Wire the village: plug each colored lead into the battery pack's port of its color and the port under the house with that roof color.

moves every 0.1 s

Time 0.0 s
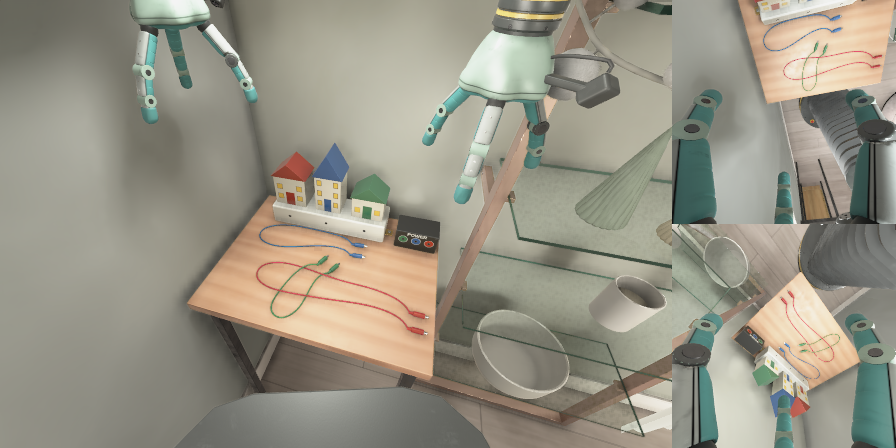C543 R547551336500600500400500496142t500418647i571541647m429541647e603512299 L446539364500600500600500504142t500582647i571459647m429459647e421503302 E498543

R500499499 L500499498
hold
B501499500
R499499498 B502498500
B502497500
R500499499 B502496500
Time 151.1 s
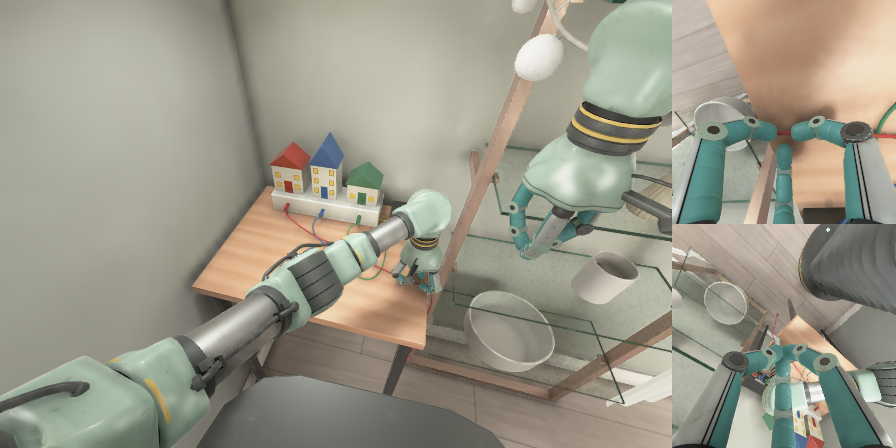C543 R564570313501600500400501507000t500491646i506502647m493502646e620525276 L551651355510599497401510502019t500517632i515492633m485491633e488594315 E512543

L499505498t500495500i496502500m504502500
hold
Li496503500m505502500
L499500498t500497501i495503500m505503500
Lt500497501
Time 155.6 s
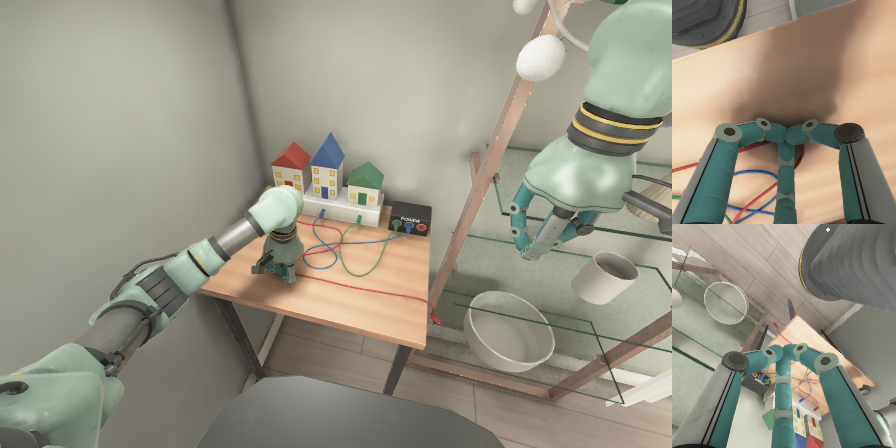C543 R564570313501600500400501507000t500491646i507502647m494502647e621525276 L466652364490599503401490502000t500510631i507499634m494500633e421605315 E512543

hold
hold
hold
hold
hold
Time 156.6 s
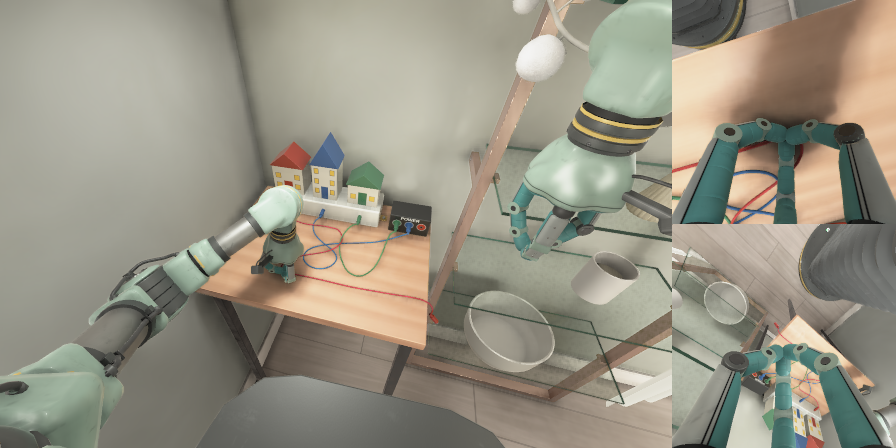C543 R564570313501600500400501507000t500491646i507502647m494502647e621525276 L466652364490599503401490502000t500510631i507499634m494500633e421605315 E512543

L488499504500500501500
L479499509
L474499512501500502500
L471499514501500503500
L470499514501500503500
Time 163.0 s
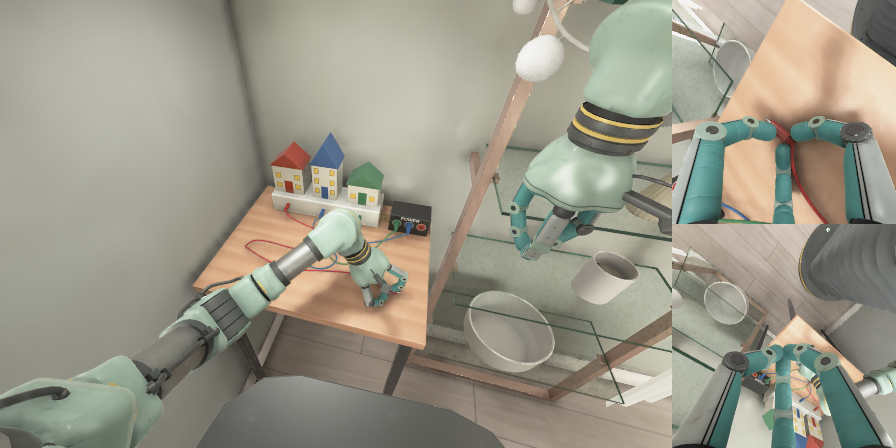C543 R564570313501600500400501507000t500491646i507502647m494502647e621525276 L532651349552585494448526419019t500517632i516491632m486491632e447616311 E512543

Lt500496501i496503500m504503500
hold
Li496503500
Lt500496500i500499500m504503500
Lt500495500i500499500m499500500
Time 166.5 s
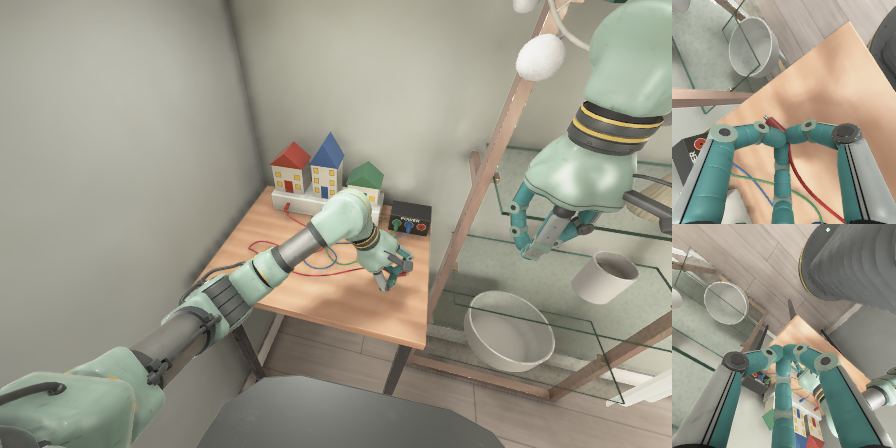C543 R564570313501600500400501507000t500491646i507502647m494503647e621525276 L535637352550586507478521405002t500510633i506497629m492493633e449612315 E512543

L521497528496462497500e530499498
L523498534497462496500
L523501538498462495500t500492495i495503497m510508492
L524502538499462494500t500491494i494503496m511509491
L525504536500462493500i493504495m512510490
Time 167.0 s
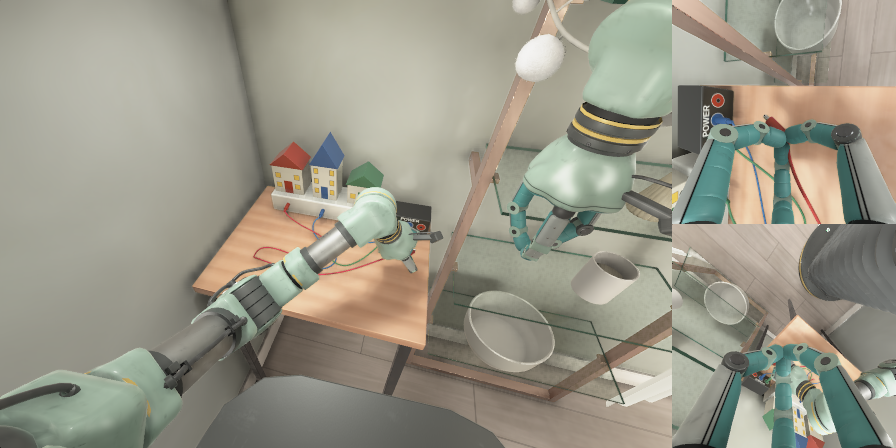C543 R564570313501600500400501507000t500491646i507502647m494503647e621525276 L545638368544584530535515407001t500509633i505497629m492493633e463611313 E512543

L525504533502463491500t500490493
L526506531503464490500
L525508529504467489500
L521509527504477492500
L514508523503488496500
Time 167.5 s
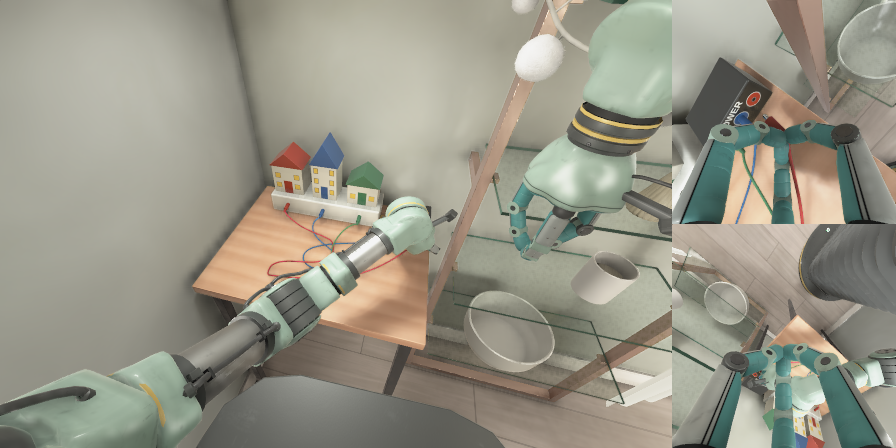C543 R564570313501600500400501507000t500491646i507502647m494503647e620525276 L556641382534578552577509437001t500509633i505497629m493493633e480608310 E512543

L507505516
hold
Lt500493495i496502498m509508493
hold
hold
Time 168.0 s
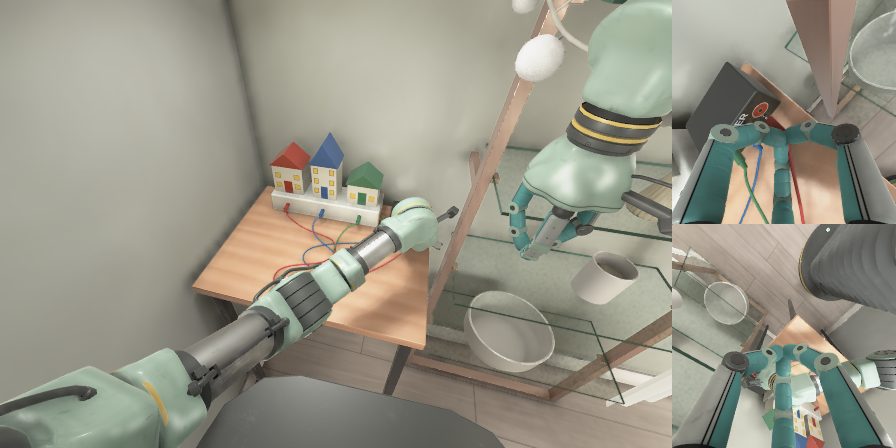C543 R564570313501600500400501507000t500491646i507502647m494503647e620525276 L558643387533577555579509439001t500509633i505497630m493493634e483604311 E512543

hold
hold
hold
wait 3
L499498502499500500500
L500498505t500492494i495503496m510509491
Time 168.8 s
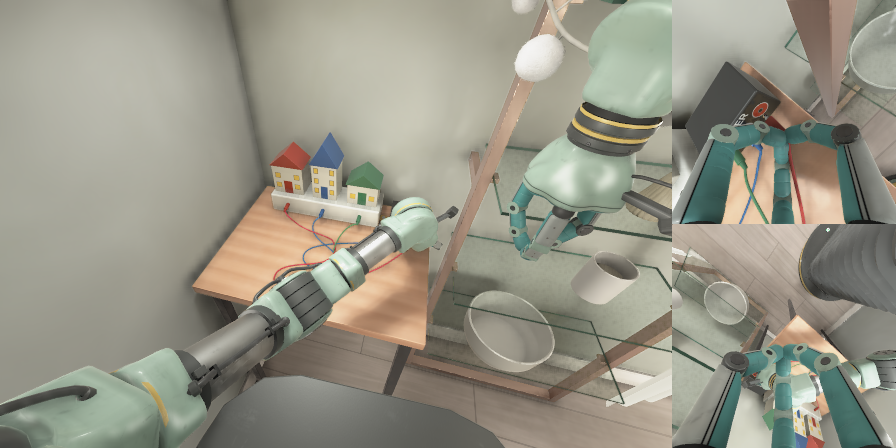C543 R564570313501600500400501507000t500491646i507502647m494503647e620525276 L558643387533577554579509439001t500509633i505497630m493493634e483604311 E512543

L500499506499501500500
L500501505
L499502504
L498502503
L498501502
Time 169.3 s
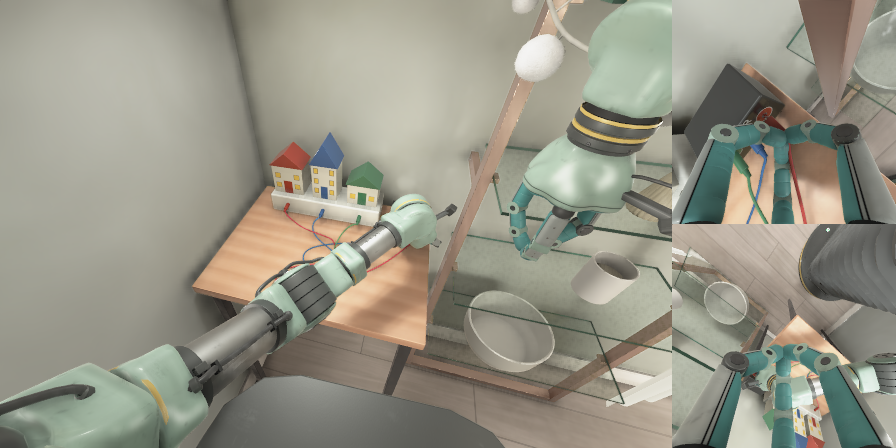C543 R564570313501600500400501507000t500491646i507502647m494503647e620525276 L558644390533578553578509438001t500509633i505497629m493493634e485601312 E512543

L498500502
L499498502
L499497502
L499496501504499499500t500490494i493504496m511509490
L499497500508498497500t500489493i492504495m513510489
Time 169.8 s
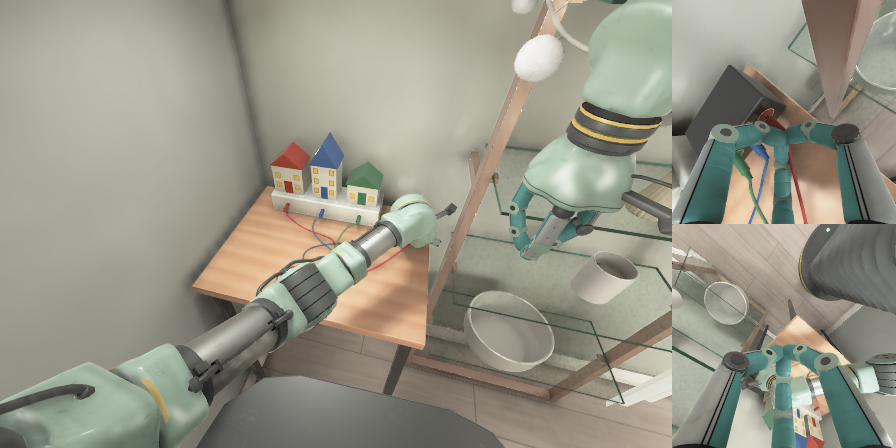C543 R564570313501600500400501507000t500491646i507502647m494503647e620525276 L559644391533577555579510439001t500509633i505497630m493493634e485601313 E512543

L498498500514496496500t500488492i491505493m514511487
L498498500517496495500e488520492
L498497501519496495500
L498497503518496495500
L498496505513497496500
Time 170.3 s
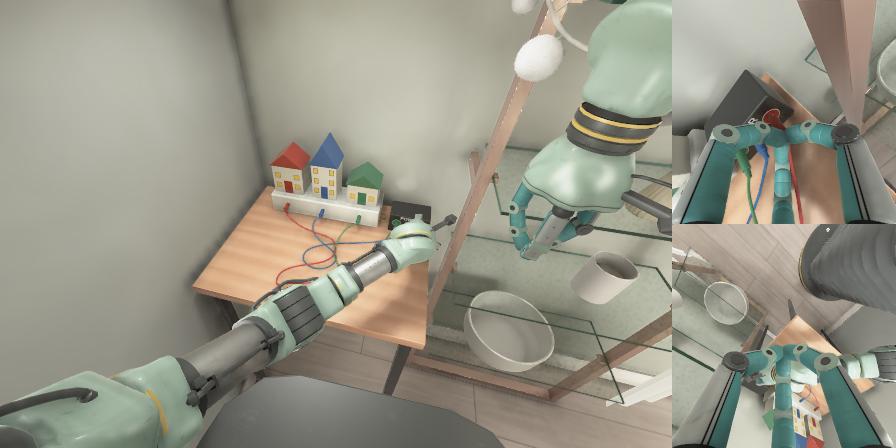C543 R564570313501600500400501507000t500491646i507502647m494503647e620525276 L559644391534559573583518447001t500509633i505497630m492493634e480610308 E512543

L499496508m515511487
L499495510
L499496512
L498496511
L498496510
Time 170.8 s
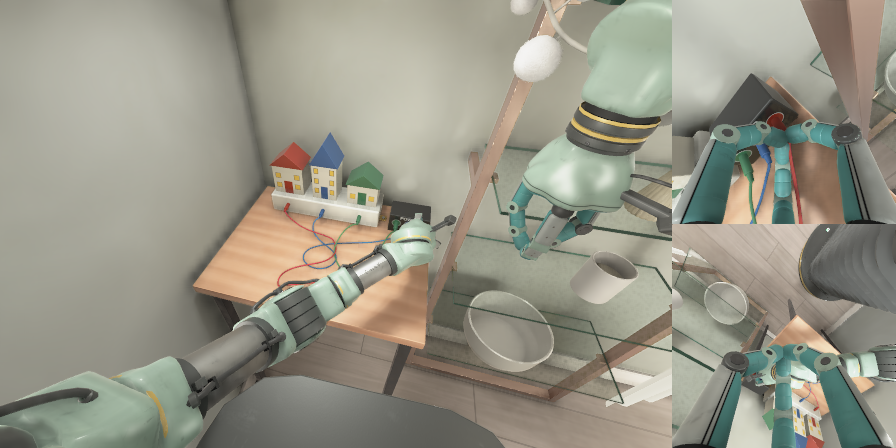C543 R564570314501600500400501507000t500491646i507502647m494503647e620525277 L559643393535557575583518448001t500510633i504498630m492494634e481610309 E512543

L498497506
L498497502
L499498499
L499498497
L498498497
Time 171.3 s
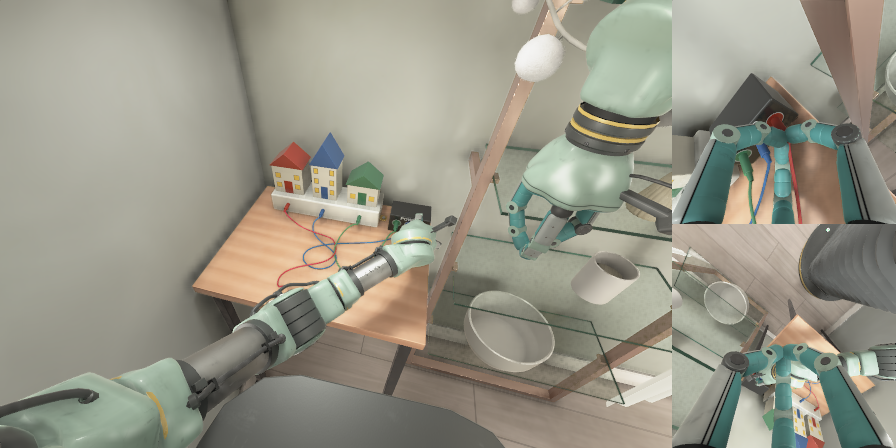C543 R564570313501600500400501507000t500491646i507502647m494503647e620525276 L559643392535556575583518448001t500510634i504498630m492493634e481611307 E512543

hold
L498498498t500489492i493504494m513510488
Lt500491494i495503496m511509491
hold
Ri496497498m504498498
Rt500498500i502501499m498501499 Lt500494495i498501497m507507493
Rt500487500i513507500m488507500 Lt500501497i504498500m500503496
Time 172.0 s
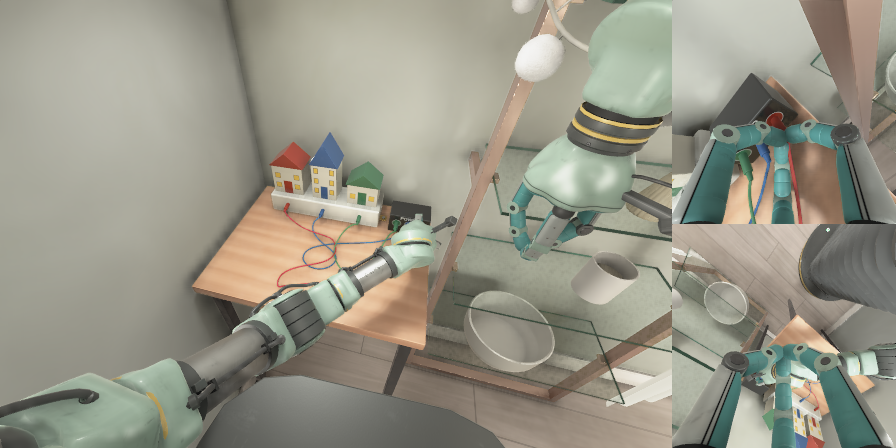C543 R564570313501600500400501507000t500491646i507503647m493503647e620525276 L559643392534556575583519448001t500509634i505497630m492493634e480611307 E512543

Rt500483500i519511500m481511500 Lt500505499i508496502m495500498
Rt500483500i518510500 Lt500506499i507496503m494500499
Ri511507500 Lt500505500
Ri504503500 Lt500502500m494500500
Rt500499500 Li501499500
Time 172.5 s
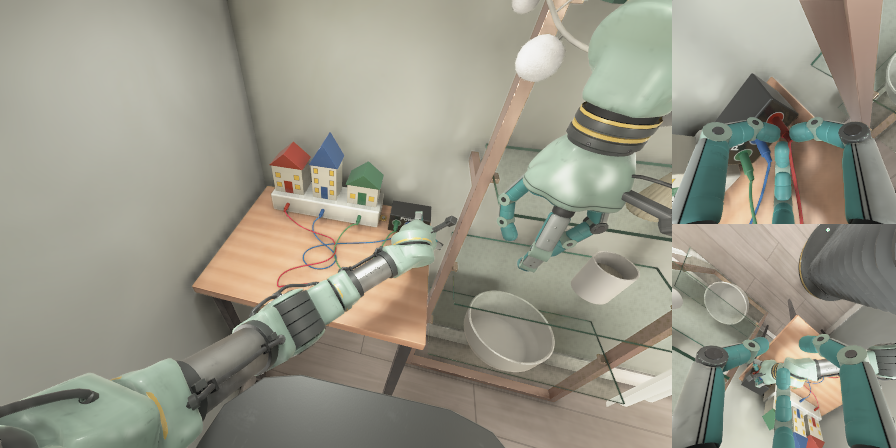C543 R564570313501600500400501507041t500471646i526514646m475513647e620525276 L559643392534556576583519448013t500516632i512493633m488492633e480611307 E512543

Rm500501500 Lt500502500i503498500m493500500
Ri499500500 L498496496
L497493493t500504500i504497500m493499500
L494485491500501501500t500511501i510494500m486495499
Rt500501500i499500500m501500500 L489477491499501502500m486494499e489501504
